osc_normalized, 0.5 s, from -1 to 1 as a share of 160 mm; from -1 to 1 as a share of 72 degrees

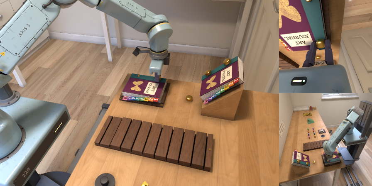R 481 436 57, 0 1 -100, -7 100 1, 24. Base. Camera 653 -278 611, -26 70 -66, 95 29 -6

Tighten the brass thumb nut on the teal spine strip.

[0.010, 0.002, 0.002, 0.000, -0.001, -0.123, 0.99, 0.000, 0.000, 0.000]
